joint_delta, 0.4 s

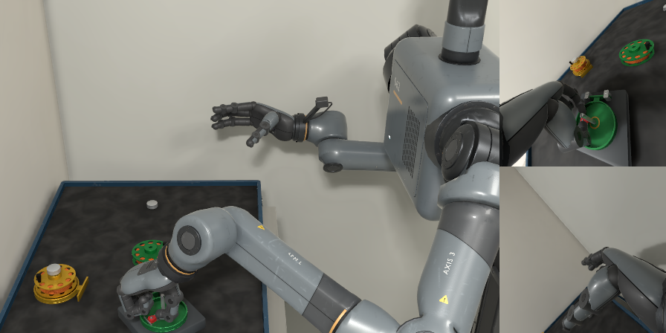R joints -47 6 -11 141 -34 0 112, 422 -244 166, 81 58 -6, 58 -79 21, 96, tips 17 -13 122, 29 106 123, 6 107 125, -18 107 121. L joints 20 45 -27 115 35 -72 26, 581 192 29, 0 1 -100, -95 32 0, 6, tips 16 -29 108, 25 -58 109, 6 -44 65, -14 -43 58. Torso joints 740. Base. Camera 471 1053 783, -6 -87 -48, -100 6 0

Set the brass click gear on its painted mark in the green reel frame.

L520528524498613512387499t501497500i501496500m500500509r500503508 B500500500
